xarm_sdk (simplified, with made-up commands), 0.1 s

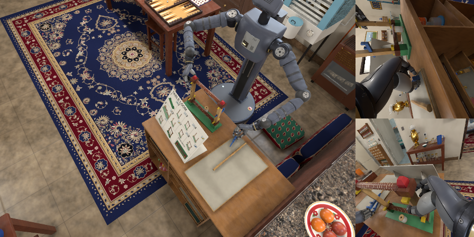R 627 -53 249, 3 82 -57, 100 -4 0, 31, tips 15 15 125, 15 79 126, 6 44 74, -10 40 66, -21 39 60. L 586 388 23, 73 12 -67, -16 99 -1, 6, tips 15 -35 124, 16 -69 125, 6 -43 74, -10 -41 66, -22 -39 59. Base. Camera 1419 583 1499, -36 -35 -87, -74 67 4
right.set_servo_cartesian([627.0, -52.6, 249.1, -179.6, -55.0, 87.2])
right.set_gripper_position(274)
right.move_thumb(15.1, 15.4, 124.7)
right.move_index(15.2, 78.8, 125.7)
right.move_middle(6.0, 43.8, 74.1)
right.move_ring(-9.5, 40.1, 65.6)
right.move_little(-21.4, 39.3, 59.9)
left.set_servo_cartesian([585.8, 388.1, 23.3, -179.5, 47.9, -170.2])
left.set_gripper_position(51)
left.move_thumb(15.5, -35.3, 124.4)
left.move_index(15.6, -68.9, 125.1)
left.move_middle(6.1, -43.4, 73.7)
left.move_ring(-10.1, -40.6, 66.2)
left.move_little(-21.5, -39.0, 59.3)
base.move(0.0, 0.0, 0.0)

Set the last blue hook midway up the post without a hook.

right.set_servo_cartesian([627.0, -52.7, 249.2, -179.6, -55.0, 87.2])
right.set_gripper_position(270)
right.move_thumb(15.2, 15.4, 124.7)
right.move_index(15.2, 78.7, 125.7)
right.move_middle(5.7, 43.1, 73.5)
right.move_ring(-9.5, 40.0, 65.6)
right.move_little(-21.2, 39.4, 59.9)
left.set_servo_cartesian([585.8, 387.9, 23.3, -179.5, 47.9, -170.2])
left.set_gripper_position(24)
left.move_thumb(14.9, -39.4, 124.4)
left.move_index(15.5, -69.2, 125.1)
left.move_middle(6.1, -43.4, 73.3)
left.move_ring(-10.2, -40.6, 66.4)
left.move_little(-20.7, -39.1, 58.8)
base.move(0.2, 0.0, 0.0)
